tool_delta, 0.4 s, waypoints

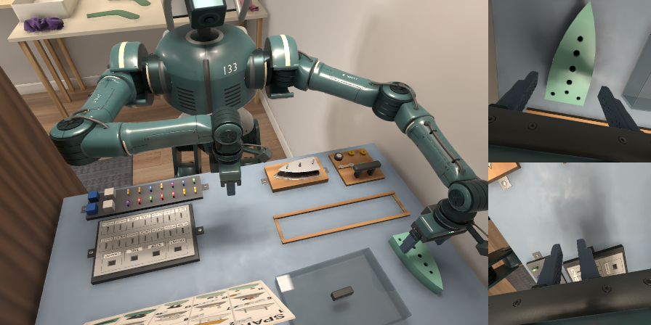R -36 592 448, 0 100 1, 10 1 -99, 23. L 449 674 328, -1 100 0, -97 -1 -23, 88. Base. Camera 743, 0 74 67, 100 0 0

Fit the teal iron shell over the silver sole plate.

R500500500 L502501548500500500500 B500500500
